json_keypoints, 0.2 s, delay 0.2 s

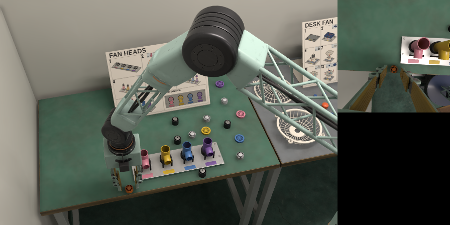R 746 -421 851, 0 0 -100, -100 9 0, 52. Base. Camera 758 382 2144, -14 -64 -75, -98 22 -1
{"arm": {"points": [746.1, -420.3, 971.1, 782.1, -424.1, 851.2, 710.6, -417.5, 851.1]}, "base": [0.0, 0.0, 0.000]}

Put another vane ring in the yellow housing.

{"arm": {"points": [745.9, -420.4, 952.9, 781.9, -424.2, 833.0, 710.4, -417.6, 832.8]}, "base": [0.1, 0.0, 0.000]}
